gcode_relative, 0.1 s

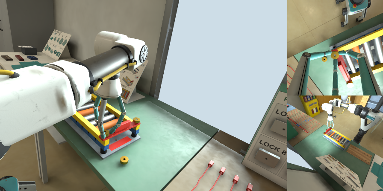R 427 -393 98, 1 0 -100, 71 70 0, 26, tips 0 -21 199, 17 10 200, -15 10 199. Base. Camera 195 -814 453, 62 68 -38, 77 -61 16

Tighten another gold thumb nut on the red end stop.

G91 G1 X0.0 Y0.0 Z0.0 A0.0 B0.0 C11.1 S28.1
M100 (thumb) 0.0 -1.1 0.1
M100 (index) 1.6 1.9 0.5
M100 (middle) -1.9 1.2 0.5
